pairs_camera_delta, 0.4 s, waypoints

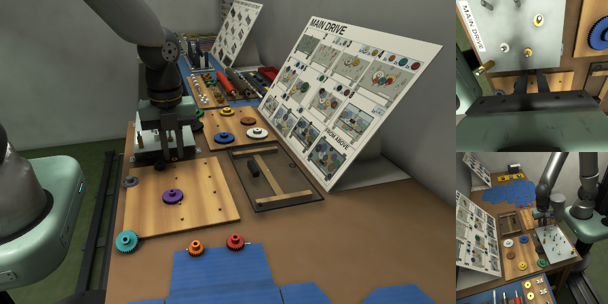R -122 1 635, 2 85 53, 97 -14 19, 19. Base. Camera 362, -2 -85 -53

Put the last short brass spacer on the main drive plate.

position x=+0 y=+8 z=+9 rotation rx=+0.0 ry=+0.1 rz=-0.1
